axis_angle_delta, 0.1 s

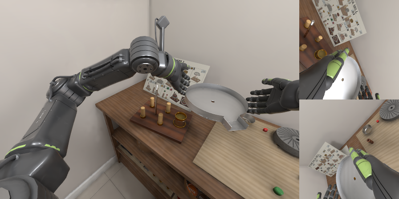R 502 -43 354, 36 91 -18, 67 -39 -63, 30, tips 56 104 74, 27 144 96, 4 153 102, -17 145 97, -40 123 85. L 503 53 357, 38 -91 -17, -67 -40 62, 30, tips 55 -104 74, 26 -144 97, 4 -153 102, -18 -145 97, -40 -123 85. Base. Head 28 36. Camera 100 42 527, 72 38 -58, 47 -89 0

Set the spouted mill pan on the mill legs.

right position: -0.1 1.1 0.2; rotation: 0.90 -0.10 0.43 3.5; gripper: 3.0; thumb: 0.0 0.0 0.1; index: 0.0 0.0 0.0; middle: 0.0 0.0 0.0; ring: -0.2 -1.4 1.3; little: 0.1 -1.0 0.9
left position: -0.2 -1.1 0.2; rotation: -0.91 -0.02 -0.41 3.7; gripper: 2.9; thumb: 0.0 0.0 0.0; index: 0.1 0.0 0.0; middle: 0.0 0.0 0.0; ring: -0.1 1.3 1.3; little: 0.2 0.9 0.9
base: 0.1 -0.6 1.6
